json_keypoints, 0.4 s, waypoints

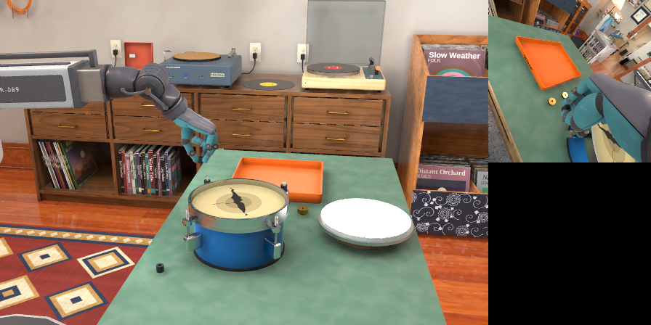R 647 -143 153, 0 0 -100, 100 9 0, 7, tips 16 37 121, 23 60 122, 6 58 123, -8 29 64, -17 31 56. Base. Camera 444 -1351 592, 24 91 -35, 97 -25 0
{"arm": {"points": [647.5, -143.3, 273.4, 633.7, -144.1, 153.4, 660.4, -141.8, 153.3], "thumb": [15.6, 37.2, 121.4], "index": [23.1, 60.2, 122.3], "middle": [5.8, 58.0, 123.1], "ring": [-7.7, 28.6, 64.0], "little": [-17.2, 31.2, 56.4]}, "base": [0.0, 0.0, 0.000]}

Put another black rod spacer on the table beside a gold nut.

{"arm": {"points": [643.6, -132.8, 179.5, 633.3, -133.0, 59.6, 653.3, -131.3, 59.5], "thumb": [14.6, 47.2, 118.4], "index": [22.5, 56.7, 121.5], "middle": [5.5, 51.2, 119.8], "ring": [-7.8, 28.9, 63.1], "little": [-16.8, 31.3, 56.9]}, "base": [-0.1, 0.1, 0.000]}
